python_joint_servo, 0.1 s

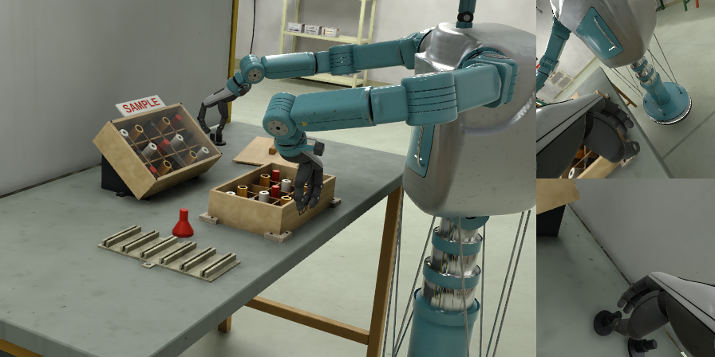R joints 74 48 -72 61 56 -50 35, 654 -430 69, 0 0 -100, 97 -26 0, 19, tips 15 30 124, 24 64 125, 6 64 125. L joints 98 56 -106 85 127 -81 -101, 439 303 111, 0 5 -100, 53 85 4, 24, tips 15 -27 124, 24 -66 125, 6 -66 125. Torso joints 308. Base. Camera 613 1779 628, -6 -95 -30, -100 4 8
right.servo_j([1.287, 0.832, -1.260, 1.061, 0.972, -0.879, 0.615])
right.gripper.move(0.019)
right.move_thumb(0.015, 0.030, 0.124)
right.move_index(0.024, 0.064, 0.125)
right.move_middle(0.006, 0.064, 0.125)
left.servo_j([1.712, 0.979, -1.852, 1.476, 2.216, -1.410, -1.764])
left.gripper.move(0.024)
left.move_thumb(0.015, -0.027, 0.124)
left.move_index(0.024, -0.066, 0.125)
left.move_middle(0.006, -0.066, 0.125)
torso.move(0.308)
base.move(0.000, 0.000, 0.000)

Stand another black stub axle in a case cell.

right.servo_j([1.268, 0.818, -1.259, 1.035, 0.972, -0.850, 0.601])
left.move_thumb(0.015, -0.028, 0.124)
left.move_index(0.024, -0.065, 0.125)
left.move_middle(0.006, -0.067, 0.125)
